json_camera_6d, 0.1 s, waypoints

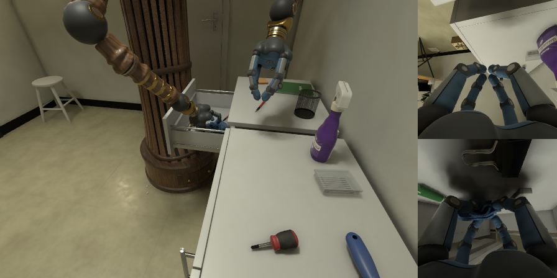R 21 -84 1106, 52 26 82, -15 -91 39, 40, tips 0 -31 179, 30 0 178, 0 29 178, -29 0 178. L 169 -144 647, -25 97 -3, 87 24 44, 13, tips 0 16 179, 16 0 179, -1 -16 179, -17 0 179. Camera 1223, -1 -81 -59
{"right": {"position": [0.021, -0.084, 1.106], "rotation": [-0.843, 0.321, 0.431, -0.149, -0.910, 0.387], "gripper": 0.040, "thumb": [0.000, -0.031, 0.179], "index": [0.030, 0.000, 0.178], "middle": [0.000, 0.029, 0.178], "ring": [-0.029, 0.000, 0.178]}, "left": {"position": [0.169, -0.144, 0.647], "rotation": [-0.430, -0.087, 0.898, 0.867, 0.237, 0.438], "gripper": 0.013, "thumb": [0.000, 0.016, 0.179], "index": [0.016, 0.000, 0.179], "middle": [-0.001, -0.016, 0.179], "ring": [-0.017, 0.000, 0.179]}}

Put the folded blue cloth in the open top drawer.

{"right": {"position": [0.017, -0.078, 1.099], "rotation": [-0.850, 0.320, 0.418, -0.142, -0.904, 0.404], "gripper": 0.040, "thumb": [0.000, -0.030, 0.178], "index": [0.030, 0.000, 0.178], "middle": [0.000, 0.029, 0.178], "ring": [-0.029, 0.000, 0.178]}, "left": {"position": [0.169, -0.144, 0.647], "rotation": [-0.430, -0.088, 0.899, 0.867, 0.236, 0.438], "gripper": 0.013, "thumb": [0.000, 0.016, 0.179], "index": [0.016, 0.000, 0.179], "middle": [-0.001, -0.016, 0.179], "ring": [-0.016, 0.000, 0.179]}}
